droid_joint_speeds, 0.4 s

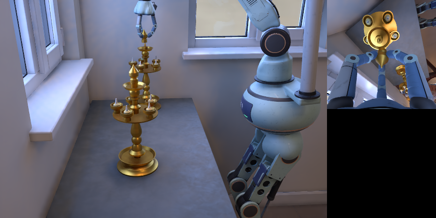R joints 21 26 74 4 73 -141, 533 -188 374, 5 2 -100, -48 87 -1, 26, tips 0 -19 146, 18 11 146, -19 12 146. Torso joints 308. Base. Camera 525 1345 648, -5 -92 -39, -100 5 -1

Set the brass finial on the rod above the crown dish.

[0.02, 0.01, -0.02, 0.00, 0.01, -0.02, 0.92, 0.000, 0.000, 0.000, 0.000, 0.000, 0.000, 0.000, 0.000, 0.000, 0.000, 0.000, 0.000, 0.000]
